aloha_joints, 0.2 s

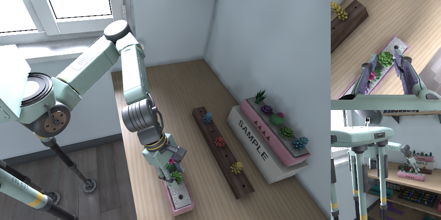R joints -41 106 79 138 95 66 -53, 568 -254 866, 31 -38 -87, -77 -64 0, 43. Torso joints 574. Base. Camera 447 -439 1423, 24 61 -75, 95 -32 4
[-0.720, 1.845, 1.374, 2.415, 1.652, 1.157, -0.931, 0.36, 0.574, 0.000, 0.000, 0.000]

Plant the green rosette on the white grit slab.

[-0.713, 1.828, 1.421, 2.425, 1.700, 1.141, -0.947, 0.31, 0.573, 0.000, 0.000, 0.000]
